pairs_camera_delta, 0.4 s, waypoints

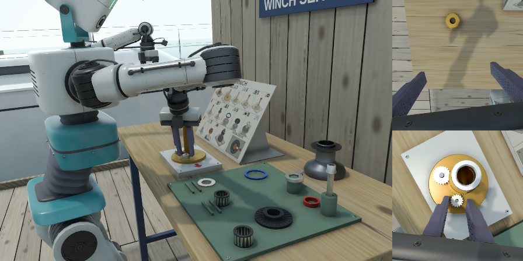R -36 75 1110, 11 85 51, 97 2 -24, 33. L -214 -214 1512, 5 96 28, 51 21 -83, 128. Base. Camera 429, -5 -96 -28

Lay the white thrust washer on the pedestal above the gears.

R: position x=+24 y=+5 z=-62 rotation rx=-4.2 ry=+12.2 rz=+7.7 grip=+40 | L: position x=+0 y=+0 z=+0 | base forward=+0 left=+0 turn_left=+0.0
